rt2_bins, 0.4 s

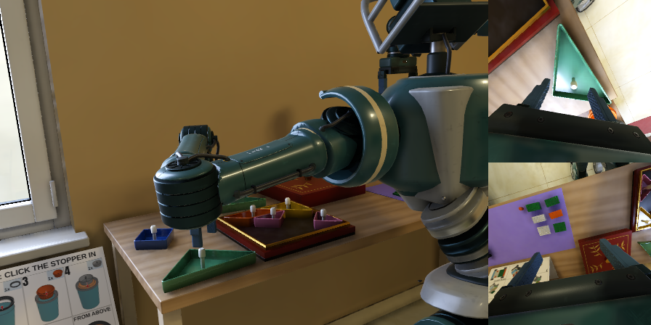R 382 -291 321, 0 0 -100, 0 100 0, 110. L 286 409 79, 1 -1 -100, -70 71 -1, 73. Base. Camera -519 725 404, 87 -46 -20, -48 -88 -6

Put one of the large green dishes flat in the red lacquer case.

0 128 128 128 128 128 128 0 126 133 121 127 128 130 87 128 128 128
